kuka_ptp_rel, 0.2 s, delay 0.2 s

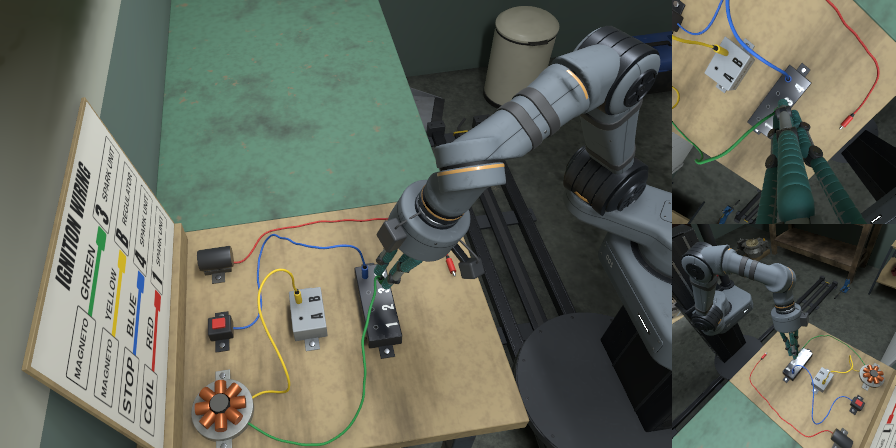R joints 40 -66 16 90 -38 75 20, 575 -1 93, 29 -16 -94, -18 -98 11, 14. Torso joints 578. Base. Camera 693 508 870, -5 -63 -78, -99 14 -5

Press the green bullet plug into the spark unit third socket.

PTP_REL {A1 6.18, A2 -5.36, A3 0.00, A4 2.93, A5 2.76, A6 -9.10, A7 9.02}
GRIP(7.3)
